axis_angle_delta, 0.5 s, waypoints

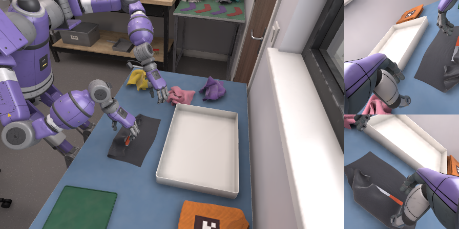R 470 -158 69, -22 -1 -98, 97 5 -22, 61, tips 15 9 124, 20 86 125, 4 85 125, -12 85 121. L 545 62 88, 0 0 -100, -82 57 1, 39, tips 14 -20 124, 21 -74 125, 4 -74 125, -13 -75 122. Base. Camera 790 -712 762, -15 71 -69, 97 24 3

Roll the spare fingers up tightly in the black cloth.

right position: -0.2 0.2 -0.4; rotation: -0.03 1.00 -0.04 3.2; gripper: 5.3; thumb: 0.0 0.4 0.0; index: 0.0 -0.4 0.0; middle: 0.0 -0.3 0.0; ring: 0.0 -0.3 0.0
left position: 0.0 0.0 0.0; gripper: 4.0; thumb: 0.0 0.0 0.0; index: 0.0 0.0 0.0; middle: 0.0 0.0 0.0; ring: 0.0 0.0 0.0
base: 0.0 0.0 0.0
